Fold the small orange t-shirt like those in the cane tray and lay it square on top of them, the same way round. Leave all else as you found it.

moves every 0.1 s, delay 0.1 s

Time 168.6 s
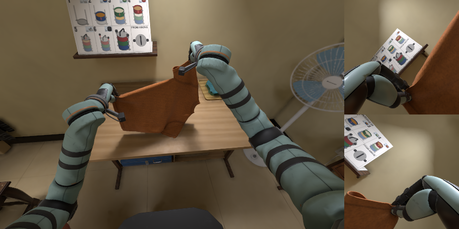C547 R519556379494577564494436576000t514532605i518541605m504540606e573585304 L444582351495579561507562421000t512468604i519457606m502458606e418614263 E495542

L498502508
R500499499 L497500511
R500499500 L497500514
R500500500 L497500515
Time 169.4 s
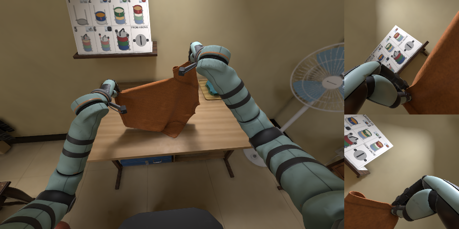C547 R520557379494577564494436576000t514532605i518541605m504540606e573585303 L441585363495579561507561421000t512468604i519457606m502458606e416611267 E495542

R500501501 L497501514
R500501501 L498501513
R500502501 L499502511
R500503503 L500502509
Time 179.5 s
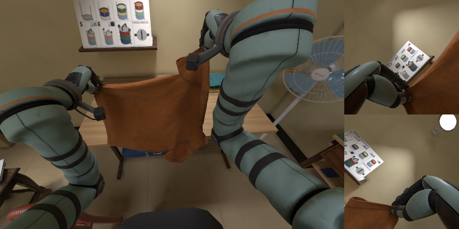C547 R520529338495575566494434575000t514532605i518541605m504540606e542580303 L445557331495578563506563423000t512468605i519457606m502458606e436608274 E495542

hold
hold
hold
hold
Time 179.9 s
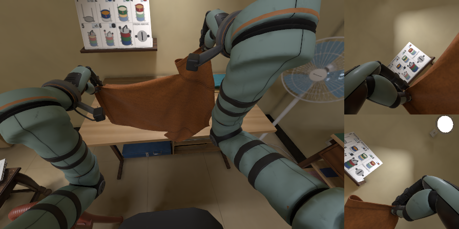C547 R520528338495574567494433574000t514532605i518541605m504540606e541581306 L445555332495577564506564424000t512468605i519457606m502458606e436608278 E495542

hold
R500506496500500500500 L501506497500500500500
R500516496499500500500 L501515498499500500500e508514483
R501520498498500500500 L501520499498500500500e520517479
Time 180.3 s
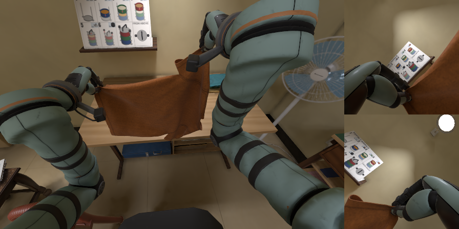C547 R520530337495574567494433574000t514532605i518541605m504540606e542582305 L445557331495577563506564423000t512468605i519457606m502458606e436609275 E495542

R502520500 L501520499498500500500e517516478
R501520500498500500500 L501520499e497513479
R500519499 L500519499499500500500e479511481
R499519499498499500500 L499520499498500499500e471509483
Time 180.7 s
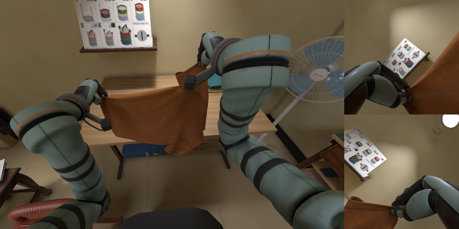C547 R520540338495576565494435576000t514532605i518541605m504540606e549589303 L445567332495579561506562422000t512468605i519457606m502458606e440616266 E495542

R499519499 L499520498498500499500e469506483
R500520499498500500500 L500520499498500500500e470505483
R501519499498500500500 L501519499498500500500e478504483
R501519499498500500500 L501520499e486505482
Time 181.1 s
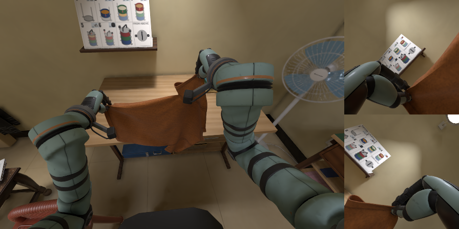C547 R520549338495578563494437577000t514532605i518541605m504540606e558594300 L445576332495580559507559420000t512468605i519457606m502458606e428619259 E495542

R501520499 L500520499498501500500e491506482
R501520499498500500500 L500520499498501500500e492505483
R501519499 L500519499498500500500e492503484
R500519499498500500500 L500520499
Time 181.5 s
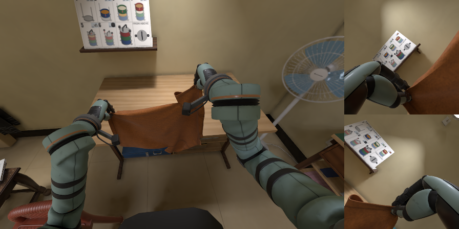C547 R520558338495579561494439579000t514533605i518541605m504540606e566598296 L445586332495582557507557418000t512468605i519457606m502458606e423621251 E495542

R500519499 L500519500498500499500
R500520499498499500500 L500519499
R500520499498499500500e518504492 L501520499498500500500
R501519499498500500500e517503492 L501520499
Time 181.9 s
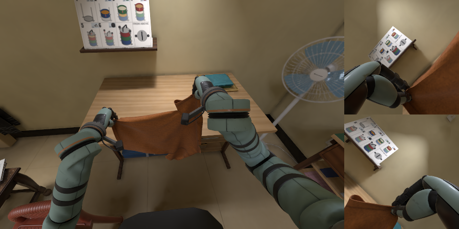C547 R520568338495581559493441580000t514533605i518541605m504540606e573602292 L445595332496584555507555417000t512468605i519457606m502458606e420623244 E495542

R501518499 L500518500499500500500
R500510499499500500500 L500510499499500500500
hold
L500499499
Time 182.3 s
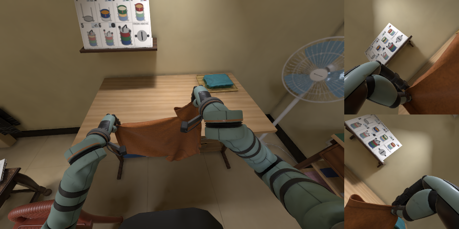C547 R520576338495582557493443582000t514533605i518541605m504540606e578603289 L445603332496585553507553416000t512468605i519457606m502458606e418623239 E495542

hold
hold
hold
hold
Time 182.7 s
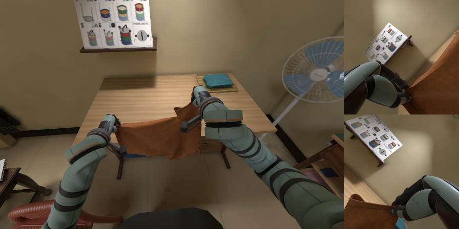C547 R520576338495582557493443582000t514533605i518541605m504540606e578603289 L445603332496585553507553415000t512468605i519457606m502458606e418624239 E495542

R500502508 L499502505
R499506516 L499505511
R499507519 L499505514499500500500
R499507519 L499505514
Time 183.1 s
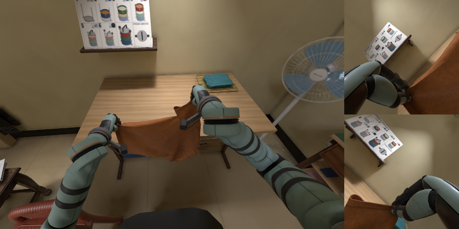C547 R520577342495582557493443582000t514533605i518541605m504540606e580602290 L445604335495585553507553415000t512468605i519457606m502458606e418623240 E495542

R498507519e510490505 L499506514
R498506518 L498505513500500500500
R499505518 L498505513
R498507518 L499506513499500500500
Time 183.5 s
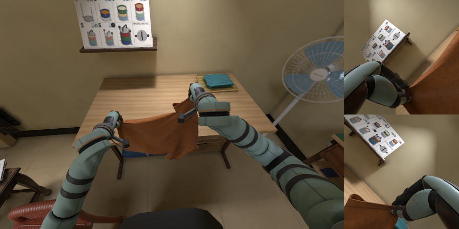C547 R519581351495582557493443582000t514533605i518541605m504540606e584598291 L444607341495586552507552415000t512468605i519457606m502458606e417622244 E495542

R498507519 L499505513e496496510
R499506519 L499505513
R499506519 L499506513
R498507518 L499506513499500500500
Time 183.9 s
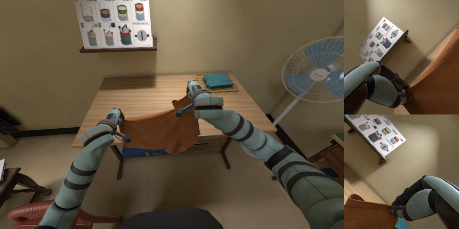C547 R518584360495582557493443582000t514533605i518541605m504540606e585595293 L443611347495586551507551414000t512468605i519457606m502458606e416621247 E495542

R498506518e501492506 L499505513
R499505517 L499504513
R500503510 L499502507
hold
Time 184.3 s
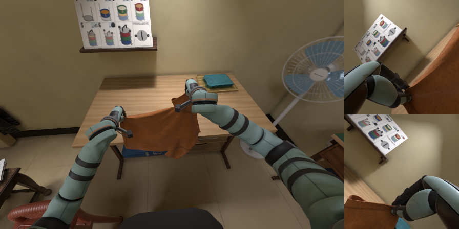C547 R518588368495582557493443582000t514533605i518541605m504540606e585593295 L443614353495587550507550414000t512468605i519457606m502458606e417619251 E495542

L500498499
R500498498
hold
B503500500
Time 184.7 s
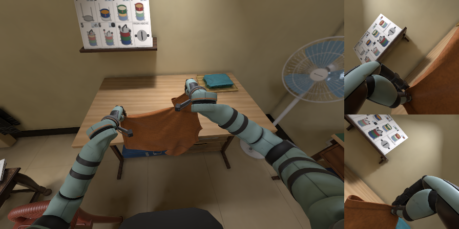C547 R518588369495582557493443582000t514533605i518541605m504540606e585592295 L443614354495587550507550414000t512468605i519457606m502458606e416619252 E495542

B514500500
B528500500
B541500500
B550500500
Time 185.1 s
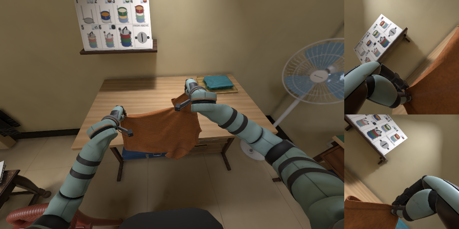C546 R517588370495582558493442581000t514533605i518541605m504540606e584593298 L443613356495586551507551414000t512468605i519457606m502458606e416619255 E495542

B553500500
B551500500
B544500500
B533500499
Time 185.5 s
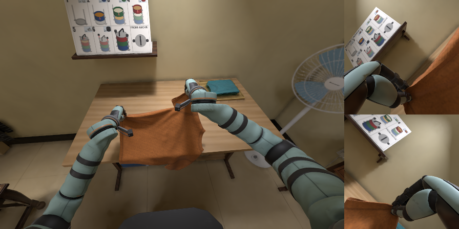C547 R517589369495582556493443582000t514533605i518541605m504540606e585592293 L443615354495587549507549413000t512468605i519457606m502458606e417619250 E495542

B519500499
hold
hold
hold
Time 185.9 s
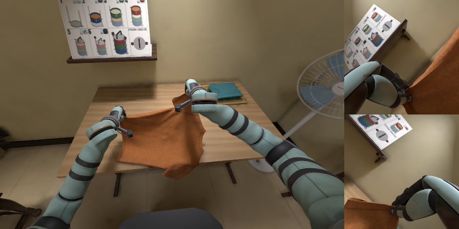C547 R518589368495582557493443582000t514533605i518541605m504540606e585592293 L443614353495587550507550414000t512468605i519457606m502458606e417619249 E495542

hold
hold
hold
hold
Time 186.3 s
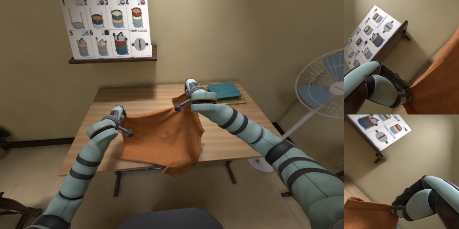C547 R517588369495582557493443582000t514533605i518541605m504540606e585592296 L443614354495587550507550414000t512468605i519457606m502458606e416619252 E495542

hold
hold
L500498498
hold
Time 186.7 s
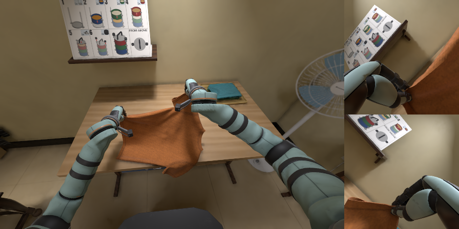C547 R517588369495582557493443582000t514533605i518541605m504540606e585592295 L443614354495587550507550414000t512468605i519457606m502458606e416619252 E495542

R500499501 L500499501
R499504505 L500502503499500500500
R499509510499500500500 L499506505498500500500
R499511513498500500500 L499508507498500500500
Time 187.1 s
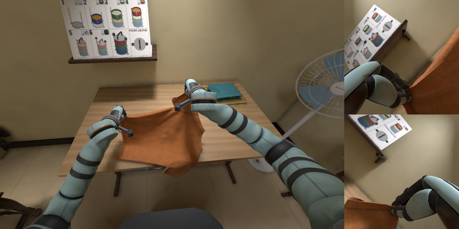C547 R517589370495582557493443582000t514533605i518541605m504540606e584592295 L443615355495587549507549413000t512468605i519457606m502458606e417619252 E495542

R499511513498500500500 L499508508498500500500
R499512513498500500500 L499508508497500499500
R498512513 L499508507497500499500
R498511513499500500500 L499508507498500500500
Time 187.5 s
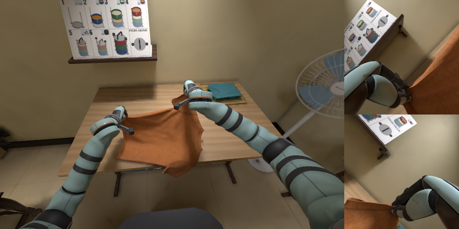C547 R517595376495584554493446584000t514533605i518541605m504540606e583592296 L442619358496589546508546412000t512469605i519457606m502458606e417618255 E495542

R499511513498500500500 L499508507498500500500
R499511513 L499508508498500500500
R499511513499500500500 L499508508497500500500
R499511513499500499500e494494506 L499508507497500500500
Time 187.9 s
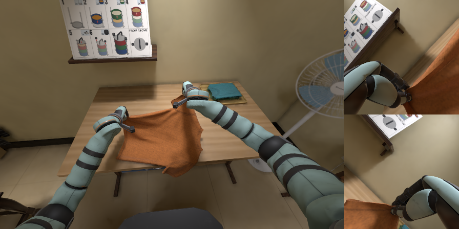C547 R516601383495585552493448585000t514533605i518541605m504540606e580591298 L442623362496590543508543410000t512469605i519457606m502458606e417617257 E495542

R499512513498500499500 L499507507498500499500
R499512514498500500500 L499507508498500499500
R499511513 L499508507498500500500
R499511513499499500500 L499508507498500500500
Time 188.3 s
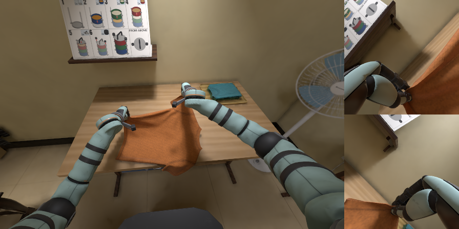C547 R515607389496587550493450586000t514533605i518541605m504540606e577589300 L441628366497592539508539408000t512469605i519457606m502458606e418615260 E495542

R499511513498499500500 L499508508497500500500
R499511513498500500500 L499508508497500500500
R499511512 L499507507498500500500
R499506508499500500500 L499504504
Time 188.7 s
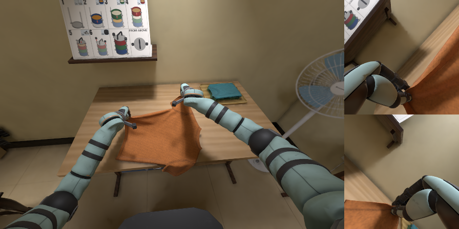C547 R515613395496588547492452588000t514533605i518541605m504540606e573588302 L441632369497594535508535407000t512469605i519457606m502459606e419614264 E495542

hold
hold
hold
hold
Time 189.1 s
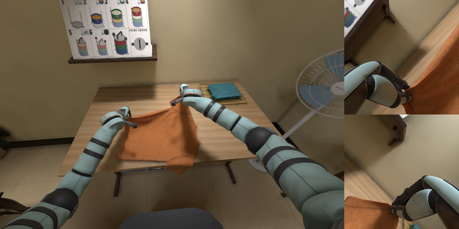C547 R515615398496588546492453588000t514533605i518541605m504540606e571587303 L440634371497594534508534406000t512469605i519457606m502459606e419613265 E495542

hold
hold
R500499500
hold
hold
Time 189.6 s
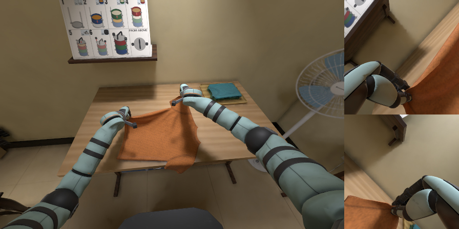C547 R515615398496588546492453588000t514533605i518541605m504540606e571587303 L440634371497594534508534406000t512469605i519457606m502459606e419613265 E495542

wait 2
R501498498 L500498498
R501498497 L500498497 B502500500
R500498496 L500499496 B503500500
R500499496 L500499496 B504499500
R500499494 L500499494 B505499500
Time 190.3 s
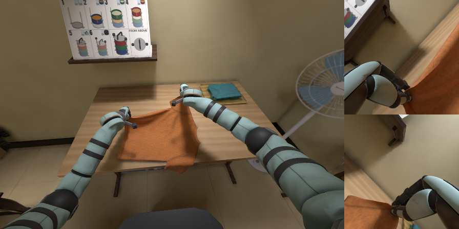C547 R515615397496588547492453588000t514533605i518541605m504540606e571587303 L440634370497594534508535407000t512469605i519457606m502459606e419614264 E495542

R501498492 L501499492 B507499500
R500498491 L501498491 B508499500
R500498490 L500498490 B509499500
R500499489 L500499489 B510499500
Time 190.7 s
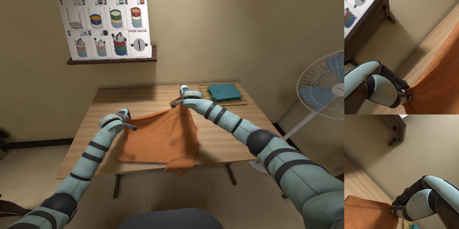C547 R515615394496588547492453588000t514533605i518541605m504540606e572589301 L441634367497594534508535407000t512469605i519457606m502459606e418615262 E495542

R500499488e506502497 L500499489 B511499500
R500498487 L500499488 B512499500
R500499486 L500498486e495502491 B513499500
R500499486 L500498485 B513499500
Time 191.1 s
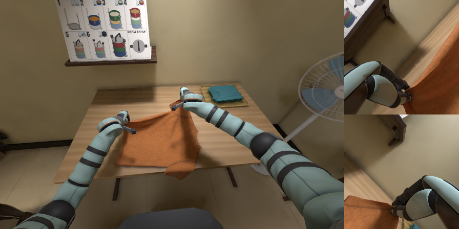C547 R515615390496588547492453588000t514533605i518541605m504540606e575591300 L440634362497594534508535407000t512469605i519457606m502459606e418617258 E495542

R500498486 L499499485 B514499500
R500498484 L499499485 B515498500
R500498484 L500498484 B515498500
R501500484 L501499484499500500500 B516498500
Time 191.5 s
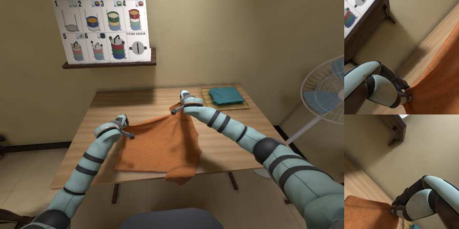C547 R515615384496588547492453588000t514533605i518541605m504540606e578594297 L440634356497594535508535407000t512469605i519457606m502459606e416619253 E495542

R500498483 L500498483 B517499500
R499499483 L500499483 B517499500
R499499483 L499499483 B516498500
R500498482e505505494 L500499482 B516498500
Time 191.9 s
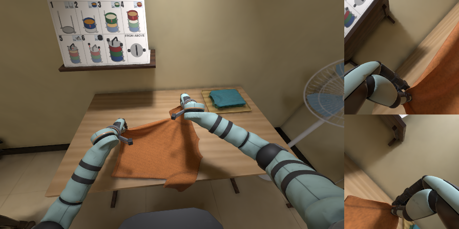C547 R514615377496588547492453588000t514533605i518541605m504540606e579597293 L440634349497594534508534406000t512469605i519457606m502459606e415621246 E495542

R501498482e505504495 L501498482 B516498500
R500499482e504506494 L500498483 B517498499
R500499483e503506493 L500499483 B517498499
R500499484e503506493 L500499484 B516499500
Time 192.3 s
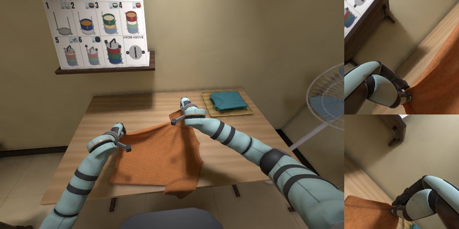C547 R514615369496588547492453588000t514533605i518541605m504540606e582600291 L440633342497594534508534406000t512469605i519457606m502459606e415622240 E495542

R499498484 L499499484 B515499500
R499498484 L499499484 B515498500
R500498484 L500498484 B514498500
R501499486 L501498486 B514499500
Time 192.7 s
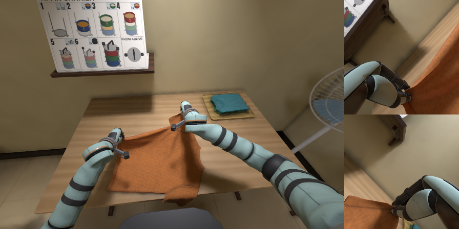C547 R514615362496588547492453588000t514533605i518541605m504540606e583602287 L440634335497594534508534406000t512469605i519457606m502459606e415623234 E495542

R500499487 L500499487 B513499500
R499498488 L499499488 B512498500
R500499488 L500499488e496499490 B511499500
R501498488 L501498488 B510499500
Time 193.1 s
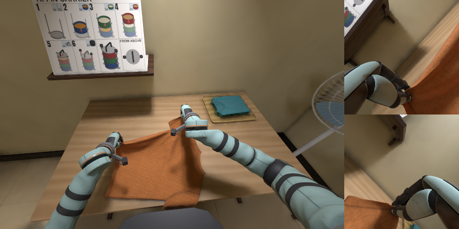C547 R514615357496588547492453588000t514533605i518541605m504540606e584605284 L440634329497594534508534406000t512469605i519457606m502459606e414623228 E495542

R500498489 L500499490 B509499500
R500499491 L500499491 B508499500
R500499493 L500499492 B507499500
R499498494e501500500 L500498494 B506499500
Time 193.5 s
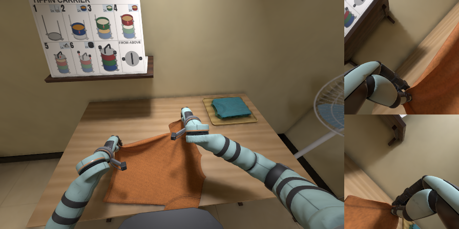C547 R514615353496588547492453588000t514533605i518541605m504540606e584607282 L440634325497594534508534406000t512469605i519457606m502459606e413623225 E495542

R500498495e501499501 L501498495 B505500500
R501499496 L500499496
R500499497 B501500500
L500498497
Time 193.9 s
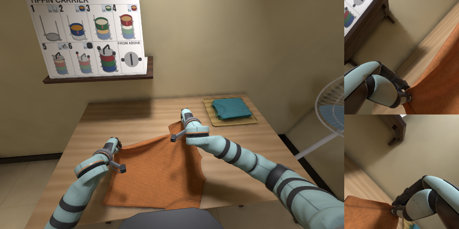C547 R514615351496588546492453588000t514533605i518541605m504540606e584607281 L440634323497594534508534406000t512469605i519457606m502459606e413623222 E495542

R500498498
hold
hold
hold
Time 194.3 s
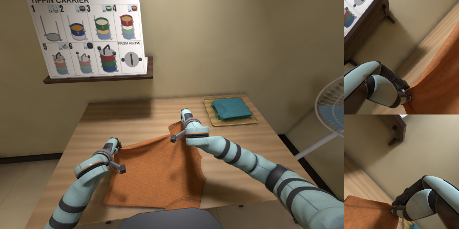C547 R514615351496588547492453588000t514533605i518541605m504540606e584607282 L440634323497594534508534406000t512469605i519457606m502459606e413623223 E495542

R500497499 L500498499
Re499504502 L500497499e500505502
Re498509504 Le501510504
Re497514506 Le501515506
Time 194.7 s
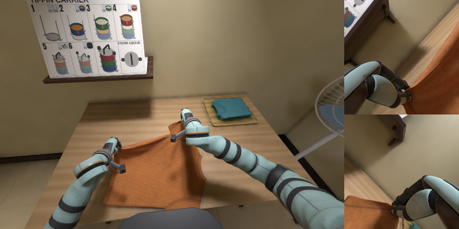C547 R514614350496588546492453588000t514533605i518541605m504540606e584607282 L440633323497594534508534406000t512469605i519457606m502459606e413623223 E495542

Re496517507 Le501518508
Re495520509 Le502521510
Re494521509 Le503522511
Re492521509 Le504522512
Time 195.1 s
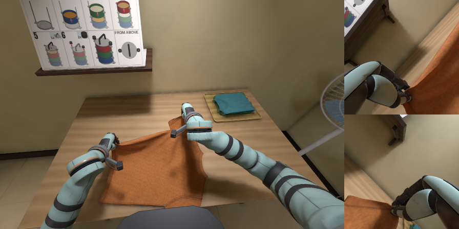C549 R514607347496589546492453588000t514533605i518541605m504540606e583607281 L440625320497594534508534406000t512469605i519457606m502459606e414623222 E495542

Re492520509 Le504521512
Re492518509 Le504519511
R500499499e494514507 L500499499e503515510
Re496510505 Le502510507
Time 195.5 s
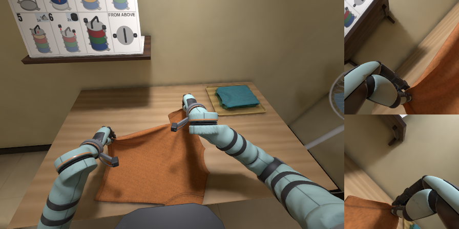C551 R515598342496589546492453588000t514533605i518541605m504540606e580606280 L440616315497594534508534406000t512469605i519457606m502459606e416623223 E495542

hold
hold
hold
hold
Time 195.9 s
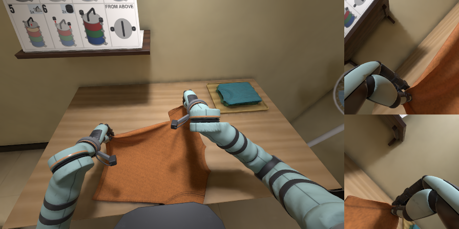C551 R515595341496588547492453588000t514533605i518541605m504540606e579606280 L440613314497594534508534406000t512469605i519457606m502459606e417623223 E495542

hold
hold
R500505506499500500500 L500503505499500500500
R500510513498500500500 L500506511497500500500
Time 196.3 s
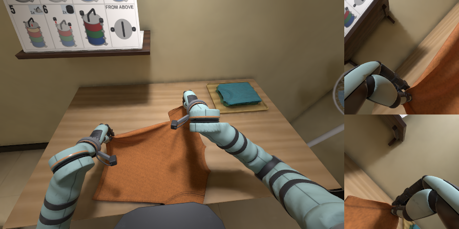C551 R515595341496588546492453588000t514533605i518541605m504540606e579606280 L440614314497594533508534406000t512469605i519457606m502459606e417623223 E495542

R500511516497500500500 L500507514496500500500
R500511516497500500500 L500507514497500500500
R499511516497500500500 L499507513497500499500
R499511515497500499500 L499506512497500499500
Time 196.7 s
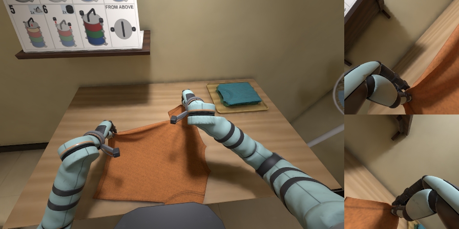C551 R514601349496591542492458590000t514533605i518541605m504540606e579604281 L440617320497596528508529405000t512469605i519457606m502459606e418622228 E495542

R500510514498500500500 L500506512497500500500i497516493
R500510514498500500500 L500506513497500500500
R500509515497500500500e500493509 L499506513497500500500
R499509515497500500500 L499505513497500500500
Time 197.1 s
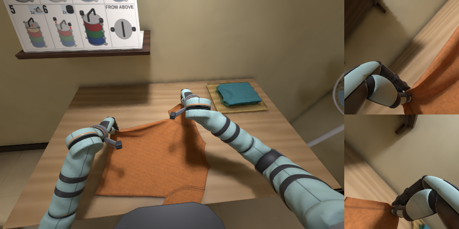C551 R514606355497592538492461592000t514533605i518541605m504540606e579603284 L440621326498597524508524403000t512469605i518458605m502459605e418622234 E495542

R499509514498500500500 L499505513496500500500
R499508514498500500500 L499504513496500500500
R500507513497500500500 L500503512497500499500
R500508513497500500500 L500503512497500499500
